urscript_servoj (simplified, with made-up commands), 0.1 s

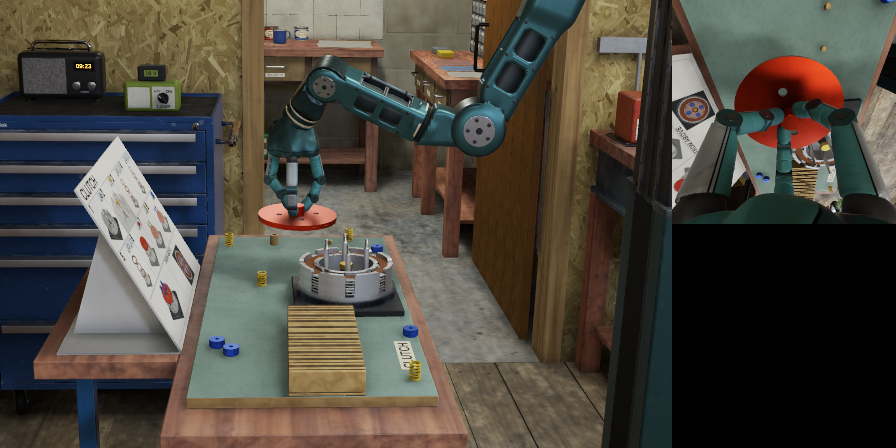R joints 2 19 95 -18 -78 -154, 539 -52 143, -1 0 -100, -86 50 1, 15, tips 0 -9 146, 17 10 151, -17 10 151. Torso joints 836. Base. Camera 440 1655 597, 1 -96 -27, -100 -2 2
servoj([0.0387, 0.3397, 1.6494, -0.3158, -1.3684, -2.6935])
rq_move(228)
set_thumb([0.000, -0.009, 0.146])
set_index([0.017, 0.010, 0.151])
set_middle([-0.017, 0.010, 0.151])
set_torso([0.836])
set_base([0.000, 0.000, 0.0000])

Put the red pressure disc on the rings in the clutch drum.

servoj([-0.1010, 0.2884, 1.8539, -0.4247, -1.5845, -2.5776])
rq_move(254)
set_thumb([0.000, -0.001, 0.141])
set_index([-0.014, -0.005, 0.130])
set_middle([0.013, -0.004, 0.130])
set_base([0.000, 0.000, -0.0002])
